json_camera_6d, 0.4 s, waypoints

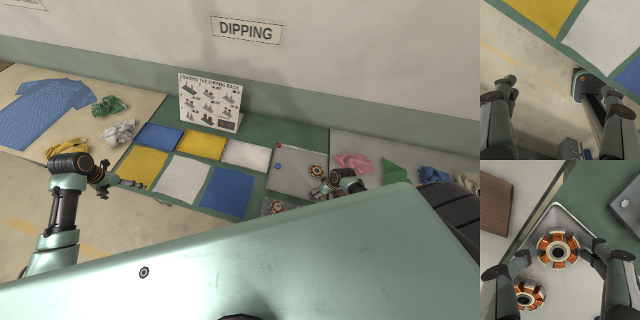R 427 180 871, 0 48 88, -90 39 -21, 65, tips 0 -44 145, 12 37 147, -12 39 147. L -478 127 661, 0 49 87, 97 -20 11, 126, tips 0 75 145, 12 -74 147, -12 -74 147. Base. Camera 874, 0 -48 -88
{"right": {"position": [0.427, 0.180, 0.871], "rotation": [0.445, 0.785, -0.430, -0.896, 0.391, -0.212], "gripper": 0.065, "thumb": [0.000, -0.044, 0.145], "index": [0.012, 0.037, 0.147], "middle": [-0.012, 0.039, 0.147]}, "left": {"position": [-0.478, 0.127, 0.661], "rotation": [-0.232, -0.851, 0.472, 0.973, -0.203, 0.114], "gripper": 0.126, "thumb": [0.000, 0.075, 0.145], "index": [0.012, -0.074, 0.147], "middle": [-0.012, -0.074, 0.147]}, "base": [0.000, 0.000, 0.000]}

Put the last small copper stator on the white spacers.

{"right": {"position": [0.427, 0.180, 0.871], "rotation": [0.445, 0.786, -0.430, -0.896, 0.391, -0.211], "gripper": 0.059, "thumb": [0.000, -0.041, 0.145], "index": [0.012, 0.032, 0.146], "middle": [-0.012, 0.033, 0.146]}, "left": {"position": [-0.478, 0.127, 0.661], "rotation": [-0.232, -0.851, 0.471, 0.973, -0.203, 0.113], "gripper": 0.126, "thumb": [0.000, 0.075, 0.145], "index": [0.012, -0.074, 0.147], "middle": [-0.012, -0.074, 0.147]}, "base": [0.000, 0.000, 0.000]}
